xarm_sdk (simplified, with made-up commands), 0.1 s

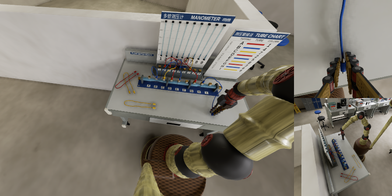R 379 -297 32, -10 3 -99, -26 -97 0, 12. Base. Camera 42 194 755, 49 5 -87, 10 -100 0
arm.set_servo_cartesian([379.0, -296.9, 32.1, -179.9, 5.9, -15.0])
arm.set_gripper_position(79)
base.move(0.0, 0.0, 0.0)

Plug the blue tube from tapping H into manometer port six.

arm.set_servo_cartesian([388.0, -287.0, 71.4, -177.1, 1.1, -13.8])
arm.set_gripper_position(1)
base.move(0.2, 0.0, 0.0)
